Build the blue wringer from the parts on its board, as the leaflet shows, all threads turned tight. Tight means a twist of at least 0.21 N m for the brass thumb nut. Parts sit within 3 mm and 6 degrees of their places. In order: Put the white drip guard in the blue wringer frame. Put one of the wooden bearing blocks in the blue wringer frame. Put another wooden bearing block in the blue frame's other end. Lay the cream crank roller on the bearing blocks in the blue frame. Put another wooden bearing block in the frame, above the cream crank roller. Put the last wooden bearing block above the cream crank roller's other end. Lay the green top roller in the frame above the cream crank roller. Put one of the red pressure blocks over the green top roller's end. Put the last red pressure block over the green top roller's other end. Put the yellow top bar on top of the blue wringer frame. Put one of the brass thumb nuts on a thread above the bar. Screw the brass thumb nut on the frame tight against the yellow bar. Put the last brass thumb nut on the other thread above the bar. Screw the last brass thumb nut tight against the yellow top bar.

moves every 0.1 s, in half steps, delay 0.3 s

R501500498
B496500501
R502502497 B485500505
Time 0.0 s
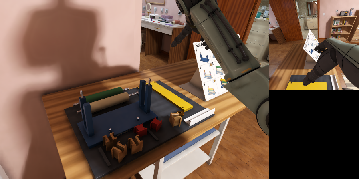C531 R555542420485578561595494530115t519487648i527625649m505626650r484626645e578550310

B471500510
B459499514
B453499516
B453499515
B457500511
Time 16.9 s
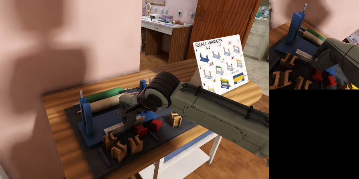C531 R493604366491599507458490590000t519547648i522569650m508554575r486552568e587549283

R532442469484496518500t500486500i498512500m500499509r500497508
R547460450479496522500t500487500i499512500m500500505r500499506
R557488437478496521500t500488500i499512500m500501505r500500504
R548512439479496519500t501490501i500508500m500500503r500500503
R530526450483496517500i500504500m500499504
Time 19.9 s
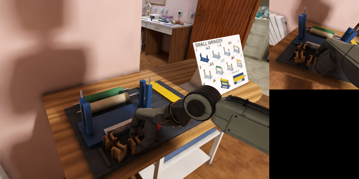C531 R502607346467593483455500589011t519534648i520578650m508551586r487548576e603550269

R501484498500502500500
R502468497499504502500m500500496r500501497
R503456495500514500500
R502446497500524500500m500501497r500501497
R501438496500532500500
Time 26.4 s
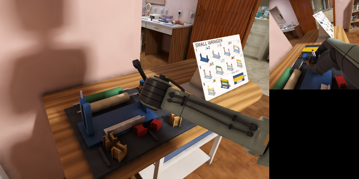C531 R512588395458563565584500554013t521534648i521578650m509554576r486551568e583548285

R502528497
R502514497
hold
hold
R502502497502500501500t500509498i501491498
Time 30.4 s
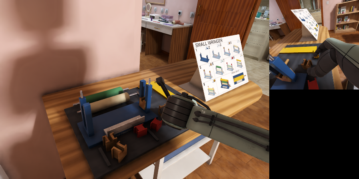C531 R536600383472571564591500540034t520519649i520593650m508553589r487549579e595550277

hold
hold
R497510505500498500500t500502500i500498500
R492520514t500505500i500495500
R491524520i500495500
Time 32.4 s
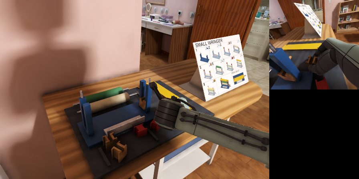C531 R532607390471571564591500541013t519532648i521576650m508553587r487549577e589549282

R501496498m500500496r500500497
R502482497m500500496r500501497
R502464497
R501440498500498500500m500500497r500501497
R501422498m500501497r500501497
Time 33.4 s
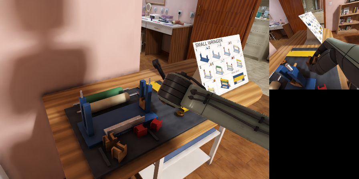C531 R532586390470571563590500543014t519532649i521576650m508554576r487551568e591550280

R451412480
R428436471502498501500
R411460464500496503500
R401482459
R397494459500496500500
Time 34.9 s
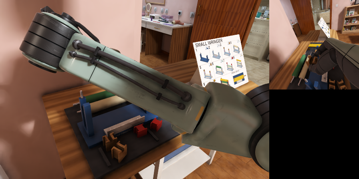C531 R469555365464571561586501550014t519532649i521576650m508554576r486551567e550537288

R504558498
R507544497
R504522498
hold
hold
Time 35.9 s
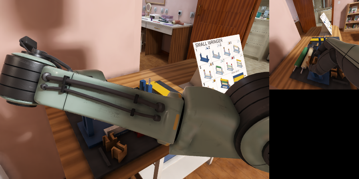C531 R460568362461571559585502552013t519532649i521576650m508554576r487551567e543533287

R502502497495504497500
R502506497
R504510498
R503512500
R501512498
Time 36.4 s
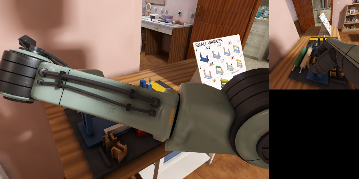C531 R460569362464573558586502551013t519532649i521576650m508554576r487551567e541532287

R502510497
R502508497
hold
hold
hold
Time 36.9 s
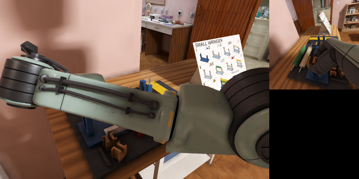C531 R460572362464573558586502551013t519532649i521576650m508554576r487551567e542532287

R504520498
R504540498
R502558497
R502566497
R502568497
R504564498
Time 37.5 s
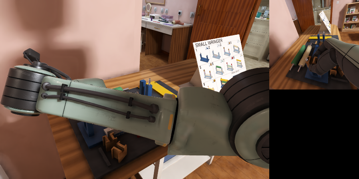C531 R460578362464573558586502551014t519532649i521576650m508554576r487551567e541532288

R505554496
R505542496
R505530496
R505520496500500500500
hold
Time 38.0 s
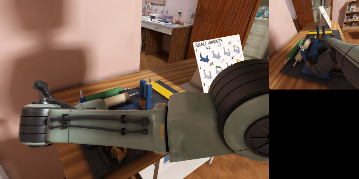C531 R460596362464573558586502551014t519532649i521576650m508554576r487551567e537529288

R504498498
hold
hold
R507498497502500501500t502515496i502487496
R507498497503500502500t501505499i501495499
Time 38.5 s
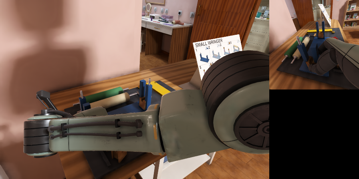C531 R460600362464573558586502551014t519532649i521576650m508554576r487551567e535527289

Rt500499500i500501500
R505496496498500499500
R505498496498500499500t500499500i500501500
R505494496502500501500
R507478493t500497500i500503500
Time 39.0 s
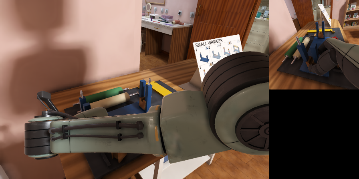C531 R460600361464572559586502551016t519530649i521577650m508554576r487551567e535527289

R508460489502498501500t500494500i499509500m500499503r500499503
R510450485503496500500t500491500i498512500m500499507r500499506
R512444484502494497500t500490500i499512500m500501508r500499507
R510438485503488492500t500489500i499511500m500500507r500499507
R510432490503480485500t500491500i500509500m500500507r500499506
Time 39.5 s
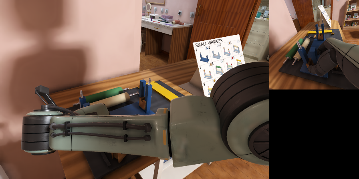C531 R461593360463572559586502552025t519525649i520585650m508553579r487551570e541532287

R509430491504474481500r500498505
R508428496506470482500t500498500m500499504r500499503
R507430507506470482500
R510440527504470481500
R514452546504470481500
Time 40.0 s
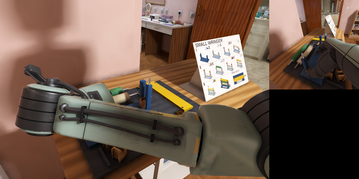C531 R463576357462575554575492565043t519513649i519598650m508553588r487549579e549537284

R519468560506470482500
R523482565506470482500
R523490568506470482500
R523494568506470482500
R523498568506470482500
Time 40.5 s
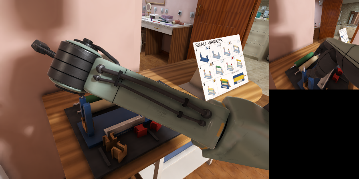C531 R466563368462581545551478583043t519513649i519598650m508552590r487548579e558541286

R523502568506470482500
R523508568506472482500
R523514568504472481500
R521524564504470481500
R518538554504470483500
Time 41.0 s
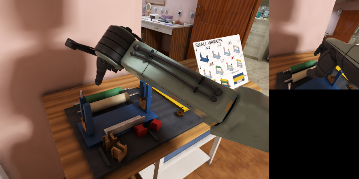C531 R472563387465586538520468593043t519513649i519598650m508552590r487548579e565543292

R514552542504470483500
R510564527504470481500
R506570512504470481500
R502572501503472482500
R498570499503472482500
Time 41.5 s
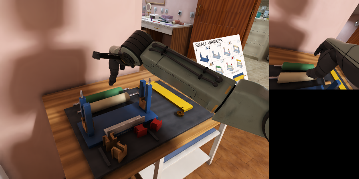C531 R476573402472591532487464592043t519513649i519598650m508552590r487548579e568543298

R497564500503474485500
R499556502502478487500
R498546503503482490500
R497538505502488494500
R498530503500494497500
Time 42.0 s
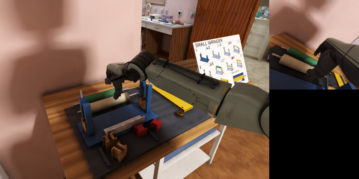C531 R476593404481594528455466583043t519513649i519598650m508552590r487548579e569542302

R500516500
R501502498500500500500
hold
hold
R498514499t500503500i500498500
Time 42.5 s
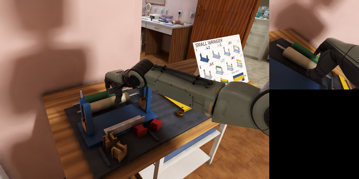C531 R476599405482595527449468580043t519513649i519598650m508552590r487548579e568541304

R499526502t500506500i500496500
R498532503i500496500
R499532504500498500500t500505500i500495500
R499524504t500504500i500494500
R500516503t500504500i500494500
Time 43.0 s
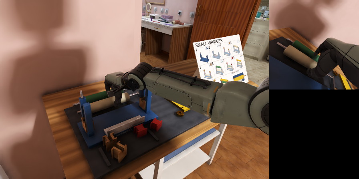C531 R475604406483595527449468580037t519518649i519595650m508552590r487548579e566540306

R501510498t500504500i500494500
R503504500500500503500t500504500i500493500
Rt500504500i500498500
R504500498501500498500t500504500
R503500495501500498500t500504500
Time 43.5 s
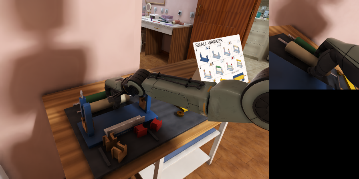C531 R474608407482595527449467580027t519523649i519588651m508552589r487548579e564538308

R502498497499500502500t500504500
Rt500505500
R502498497501500498500t501505499i501492499
R502498497t502516496i503480496m500500497r500500497
Rt503527492i505470491m500499496r500500496
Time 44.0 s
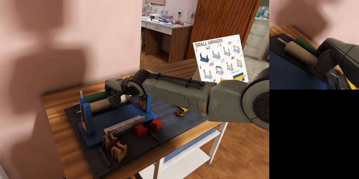C531 R474608407481595527449468580023t519528649i519588651m508552589r487548579e564538308

Rt503531490i505467489
Rt503532490i505467489m500500496r500500497
R502494497m500500496r500500497
R502482497m500500496r500500497
R502464497502500501500m500500496r500501497
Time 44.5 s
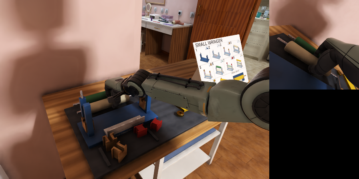C531 R474608407482595527449468579019t520529648i520585650m508551586r487549576e564538308

R504442498505500503500m500500496r500501497
R503422495508500506500
R503406495513500506500m500501497r500501497
R503398495514500508500
R505396493515500510500
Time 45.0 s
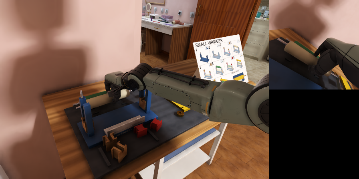C531 R474597407480593530449464578020t519529649i520585650m508552579r487550571e567541305

R508398486513500509500m500502498r500501498
R516408467513500509500
R528420446515500510500
R540450426513500509500
R548478411514500508500
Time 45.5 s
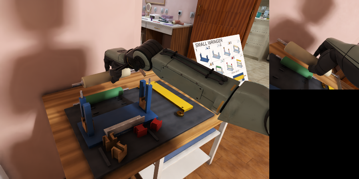C531 R476570404473587542453450573021t519529649i520584650m508554576r487551567e573544298

R550510408516500509500
R546532415515500510500
R529550445511500508500
R512560476508500506500
R503564492507500505500
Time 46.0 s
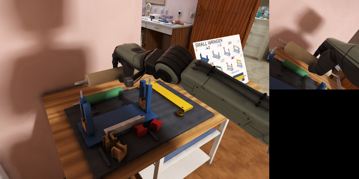C531 R486564385466578552458438566021t519529649i520584650m508554575r487551567e588549282

R502562494505500503500
R502558494505500503500
R502550494
R502542494
R501528496
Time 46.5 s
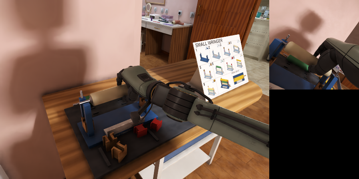C531 R489579381463573558461431561021t519529649i520584650m508554575r487551567e596550276

hold
hold
hold
hold
R502502497
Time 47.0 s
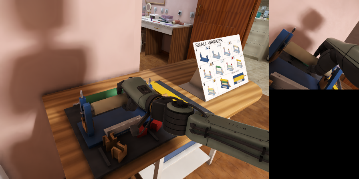C531 R488587380462572558461431561021t519529649i520584650m508554575r487551567e595550277

R502512497499498502500
R502522497
R502526497499498502500
R502524497
R501520498
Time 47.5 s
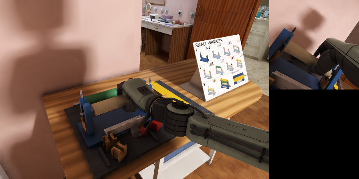C531 R488589380461572557461431561021t519529649i520584650m508554575r487551567e595550277

R501516498
R502512497
R502510497
R502510497
R502506497
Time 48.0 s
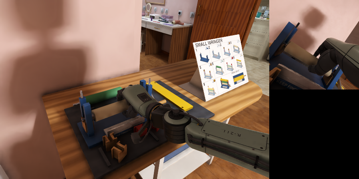C531 R488595380461572557461431561021t519529649i520584650m508554575r487551567e593550278

hold
R502500497
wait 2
R502502497499498502500t501517496i502484496
Rt500499500i500499500
Ri500501500
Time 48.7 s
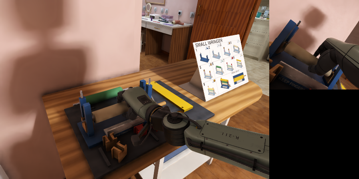C531 R488597380461572557461431561021t519529649i520584650m508554575r487551567e593550278

R501502498501502498500t500499500
R501502498500502500500t500499500
R502500497499498502500i500500499
R502500497500500500500t500495500i500504500m500500501r500500501
R503498495t500492500i500508500m500499506r500498506
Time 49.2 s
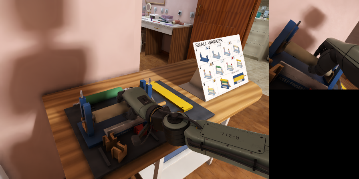C531 R488597380460572557461431561025t519527649i519587650m508554575r487551567e593550278

R510482483503502500500t500493500i500508500m500499507
R518466471500502500500t500496500i500503500m500500507r500499506
R519462469495510504500i500499500m500500507r500499507
R515468472491520506500m500499506r500499506
R508478471487526508500m500499505
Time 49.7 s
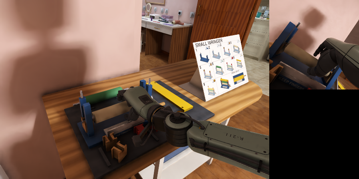C531 R490594377461572557462431561036t519519649i519595650m508553582r487549573e597550275

R501486471484530508500t500501500r500500502
R495490472483532510500
R494492471483532510500m500500501
R494494471481532509500
R491496471481532509500
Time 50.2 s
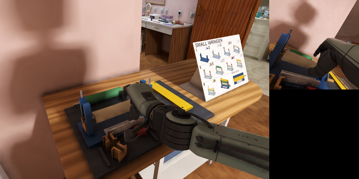C531 R493588371468576556481437575034t519519649i519593650m508553589r487548579e599550274

R488498472484534508500
R488498472484534508500
R488500472481532509500
R487500474481532509500
R487500476483534510500
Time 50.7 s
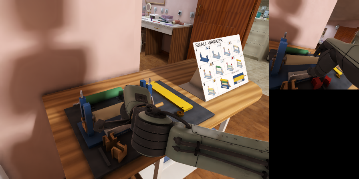C531 R491587362478583551515451586034t519520649i519593650m508552589r487548579e587549278

R487500476483534510500
R486502475481532509500
R486502475481532509500
R487504476481534509500
R487504476481532509500
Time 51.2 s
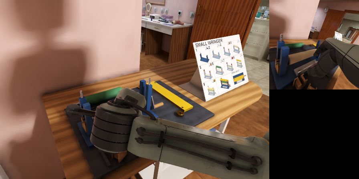C531 R487588355484589542545468584034t519520649i519593650m508552589r487548579e572547281

R487506476484532508500
R489508477484532508500
R491510479481530509500
R491512481481530509500
R494516488485526507500
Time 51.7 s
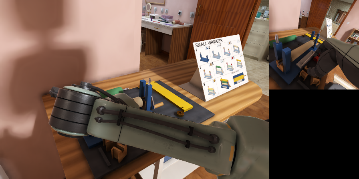C531 R484590348487594532571486569034t519520649i519593650m508552589r487548579e558542283

R495516494488520506500
R496520499492514504500
R498522503496508502500
R502514501
hold
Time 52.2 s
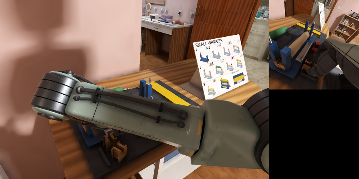C531 R481594345487596523585499552034t519520649i519593650m508552589r487548579e550537287

hold
R499514502t500502500i500498500
R497528505t500505500i500495500
R495532507i500495500
R495530504t500505500i500495500
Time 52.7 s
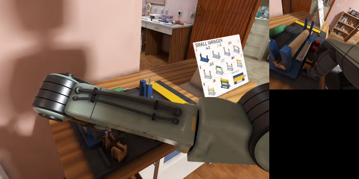C531 R481596346487597522586500551034t519520649i519593650m508552589r487548579e550537288

R498526503494500498500t500504500i500495500
R499520504491500496500t500504500i500495500
R500510503t500504500i500495500
R501504498498500499500t500505500i501494500
Rt500505500i501494500
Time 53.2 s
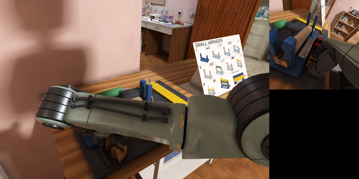C531 R480605348489597520586500551024t519526649i520586650m508552589r487548579e546535289

R502500497502500501500t500505500i501494500
R504500498503500502500t500505500i500495500
R504500498503500502500t500505500i500495500
R502500497503500502500t500505500i500494500
R502500497503500502500t500504499i501495499
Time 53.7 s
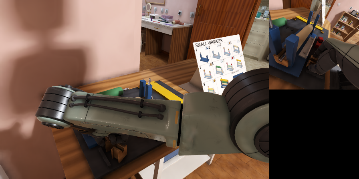C531 R480606348489598519586500551012t520533649i521577650m508552589r487548579e545534290

Rt501511496i502489496m500500497r500500497
R502500497503500502500t502518494i503483494m500499496r500500496
Rt502520494i503482494
Ri503482494m500500496r500500497
Rm500500496r500500497
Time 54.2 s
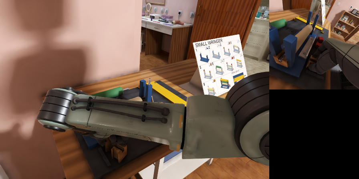C531 R480606348487597521586500551009t519535649i521575650m508553588r487548578e546535290

Rm500500496r500500497
R504498498m500500496r500501497
R504486498m500500496r500501497
R503472500
R504454508m500500497r500501497
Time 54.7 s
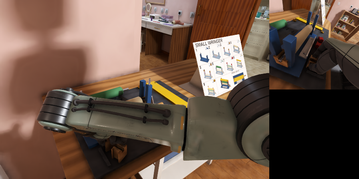C531 R480605348487597522586500551008t519536648i521575650m508552581r487549573e546535289

R511442520
R517436539m500501498r500501498
R527440556
R549456549m500502499r500501499
R570480530
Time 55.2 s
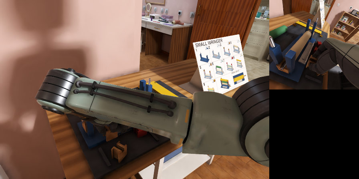C531 R481594351486597522586500551008t519536648i521575650m509552577r487550569e548536290

R571516494
R558546463
R539560452
R524560459
R515554472
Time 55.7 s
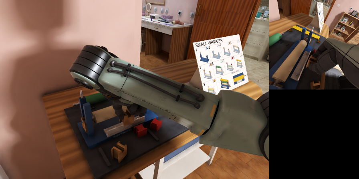C531 R497591357486597522586501551009t519536648i521575650m509554576r487551568e562542289

R510546483
R507532490
R503522495
R502512497
hold
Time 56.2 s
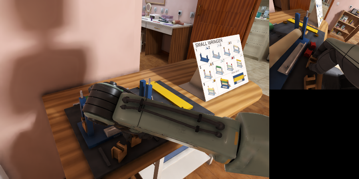C531 R501604350487597522586500551009t519536648i521575650m509554576r487551568e567545286

hold
R501500498502498501500t503514496i502486496
R501500498503498502500t501505499i501495499
R502500497503500502500t500499500i500501500
R502500497503500502500
R502502497503500502500t500499500i500501500
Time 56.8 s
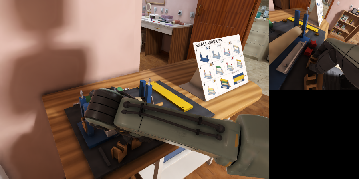C531 R501606350486596523586500552010t520536648i521575650m509554576r487551568e567545285

R502502497503500502500
R502500497503500502500t500497500i500503500
R502500497503500502500t500493500i499508500m500499504r500499503
R501502496503500502500t500490500i498511500m500499507r500498507
R501502496505500503500t500489500i498512500r500497508
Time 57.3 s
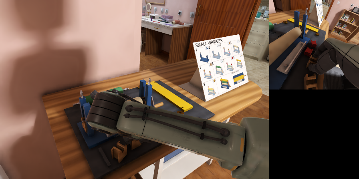C531 R501606350484595525586500552013t520533649i522577650m509554576r487551568e569545285

Rt500492500i499509500m499500507r500498508
R504496498504500501500m499500506
R506478499m499499506r500500503
R507462500502498501500r500500502
R506468502500488500500
